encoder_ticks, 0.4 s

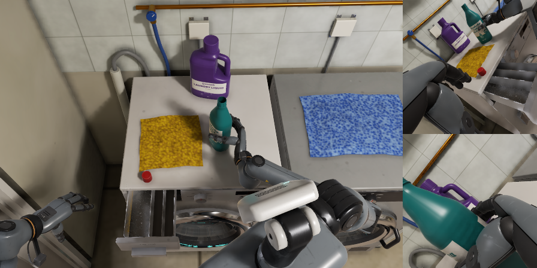R joints -15 39 -17 126 128 47 -10, 548 -270 111, 95 33 -2, 33 -95 0, 87, tips 17 -5 124, 28 98 125, 6 99 124, -17 99 121. L joints 89 101 -118 100 -17 49 82, 499 306 169, 6 -18 -98, -34 92 -19, 96, tips 17 13 122, 29 -106 123, 6 -107 125, -18 -107 121. Torso joints 686. Camera -17 211 1156, 46 -32 -83, -59 -81 -1
1878,2486,1859,3477,3504,2587,1936,87,17,-5,124,28,98,125,6,99,124,-17,99,121,3066,3193,710,3191,1855,2604,2978,96,17,13,122,29,-106,123,6,-107,125,-18,-107,121,686

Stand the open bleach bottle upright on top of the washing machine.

1767,2525,1894,3562,3482,2584,1972,87,16,-5,124,28,98,125,6,99,124,-18,99,121,3066,3194,710,3191,1855,2604,2978,96,17,13,122,29,-106,124,6,-107,125,-18,-107,121,686
